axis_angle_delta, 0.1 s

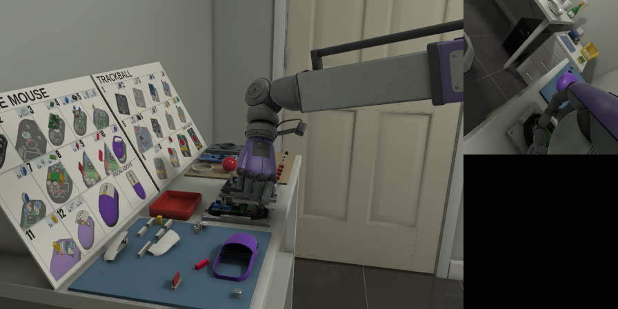R 686 8 22, 13 3 -99, -48 88 -4, 0, tips 18 37 104, 20 57 103, 7 32 70, -7 29 64, -17 31 57. Base. Camera 338 726 371, 48 -83 -29, -87 -50 1

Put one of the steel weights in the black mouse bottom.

position: 0.0 0.1 -0.1; rotation: 0.62 -0.79 0.02 1.2; thumb: 0.0 0.3 -0.2; index: 0.0 -0.5 -0.3; middle: 0.0 0.0 0.1; ring: 0.0 0.0 -0.1; little: 0.0 0.0 0.1
base: 0.0 0.0 0.0
